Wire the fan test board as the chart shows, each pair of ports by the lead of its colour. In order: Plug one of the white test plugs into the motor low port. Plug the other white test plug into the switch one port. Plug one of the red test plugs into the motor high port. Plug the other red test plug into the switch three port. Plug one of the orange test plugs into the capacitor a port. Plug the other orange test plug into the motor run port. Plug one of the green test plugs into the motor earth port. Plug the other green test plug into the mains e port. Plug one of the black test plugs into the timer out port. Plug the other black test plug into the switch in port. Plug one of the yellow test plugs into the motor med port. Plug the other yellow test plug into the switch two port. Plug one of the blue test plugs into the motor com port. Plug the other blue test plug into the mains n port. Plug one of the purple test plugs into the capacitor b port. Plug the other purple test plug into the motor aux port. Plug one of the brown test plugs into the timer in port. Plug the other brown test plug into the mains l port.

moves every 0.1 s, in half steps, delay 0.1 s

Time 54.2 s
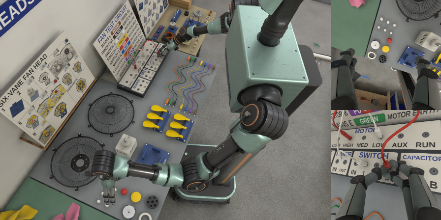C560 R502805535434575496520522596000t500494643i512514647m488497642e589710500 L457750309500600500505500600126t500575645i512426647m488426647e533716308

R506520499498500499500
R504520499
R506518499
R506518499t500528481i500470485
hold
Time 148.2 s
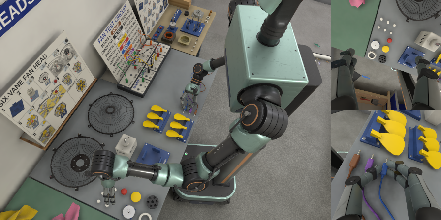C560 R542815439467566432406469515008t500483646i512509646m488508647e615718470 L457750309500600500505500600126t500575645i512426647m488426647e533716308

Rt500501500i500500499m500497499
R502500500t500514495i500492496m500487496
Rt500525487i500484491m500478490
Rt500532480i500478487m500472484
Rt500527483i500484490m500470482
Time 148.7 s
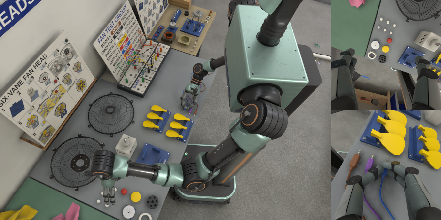C560 R542815439467566432406469515000t500489643i512497641m488509648e615718470 L457750309500600500505500600126t500575645i512426647m488426647e533716308

Rt500525486i500489494m500467481
Rm500467480
hold
hold
R499480502
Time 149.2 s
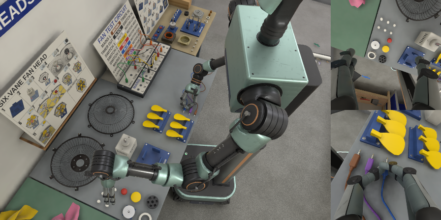C560 R542815439467566432406469515000t500490643i512494640m488510648e615719470 L457750309500600500505500600126t500575645i512426647m488426647e533716308

R495458505
R481432515507496502500m500466479
R463418525514492505500
R437406538531480509500
R419410549548468513500
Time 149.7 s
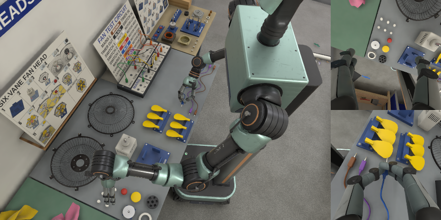C560 R537801443469570436406466509000t500490643i512494640m488510648e619714477 L457750309500600500505500600126t500575645i512426647m488426647e533716308

R403414557560462518500
R397426560564460517500
R396436562566460517500t500524487i500490494m500465479
R394446565564460519500
R391454568566460519500
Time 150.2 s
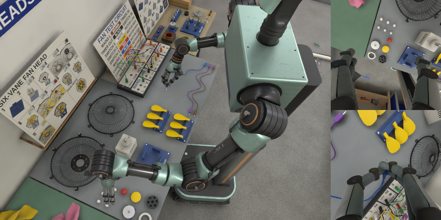C560 R511781460474592472418463457000t500490643i512494640m488510648e607715486 L457750309500600500505500600126t500575645i512426647m488426647e533716308

R391462568568458518500
R389472568573456519500m500465478
R392486565575454519500
R400502562575454519500
R407518558573456519500
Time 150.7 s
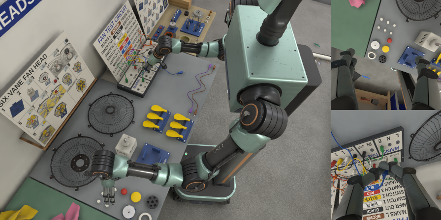C560 R482774479460590518448493415000t500490643i512494640m488509648e586726472 L457750309500600500505500600126t500575645i512426647m488426647e533716308

R412546554557464515500t500524487m500464477
R420574550537476509500
R443594537517488504500
R468600520507494502500
R489584507
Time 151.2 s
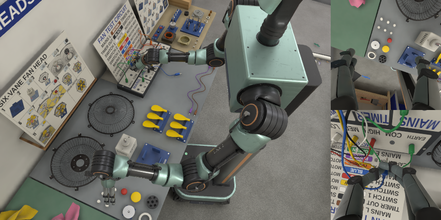C560 R461789493446575538467522408000t500490643i512494640m488509648e572728463 L457750309500600500505500600126t500575645i512426647m488426647e533716308

R501560498
R505534495
hold
R504500499t500523488m500463476
hold
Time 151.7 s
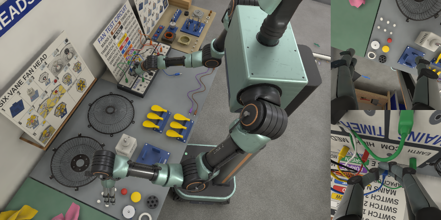C560 R460800493445575537468522408000t500490643i512494640m488509648e567728462 L457750309500600500505500600126t500575645i512426647m488426647e533716308

hold
R501502498500500502500
R502504493501500504500
R502506493
R503510497
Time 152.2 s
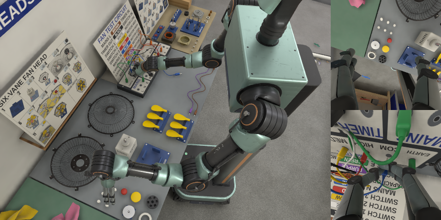C560 R460801493444574538467522408000t500489644i512494640m488509648e567728461 L457750309500600500505500600126t500575645i512426647m488426647e533716308

R502510500
R500510502
R500510502
R504510501m500463475
R504508499
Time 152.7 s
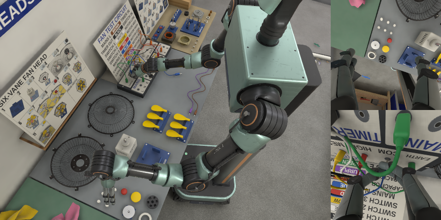C560 R460803493444574538467522408000t500489644i512494640m488509648e565728461 L457750309500600500505500600126t500575645i512426647m488426647e533716308

hold
hold
hold
R505512503
R507516502
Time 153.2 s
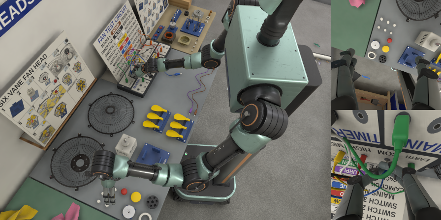C560 R460804492444574538467522408000t500489644i512494640m488509648e565728460 L457750309500600500505500600126t500575645i512426647m488426647e533716308

R506514501
hold
Rt500523489i500490494m500463474
R505508503
hold
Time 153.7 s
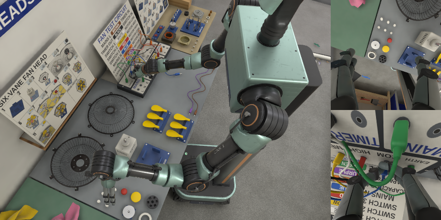C560 R460805492444573538467522408000t500489644i512493640m488508647e565728460 L457750309500600500505500600126t500575645i512426647m488426647e533716308

R505510503
R505514505
R505518505
R507520504
R507524504
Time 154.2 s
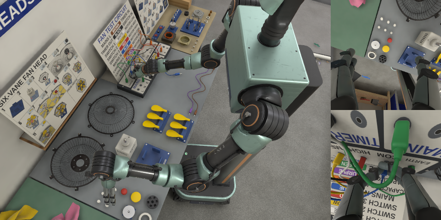C560 R460805492443573538467522408000t500488644i512493640m488508647e564728460 L457750309500600500505500600126t500575645i512426647m488426647e533716308

R507526504
R507528504t500529481m500471484
R508528506
hold
hold
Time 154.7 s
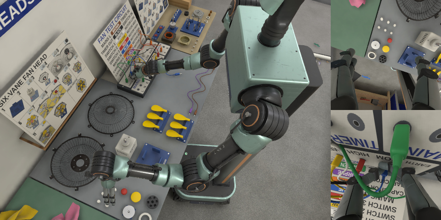C560 R460807492443573538467522408000t500489643i512493640m488509647e563728460 L457750309500600500505500600126t500575645i512426647m488426647e532716308

hold
hold
R511514503t500515493i500495497m500484493
R511506503t500500501i500499500m500499500
R511504503t500499500i500502500m500501500
R513498503i500501500m500499500
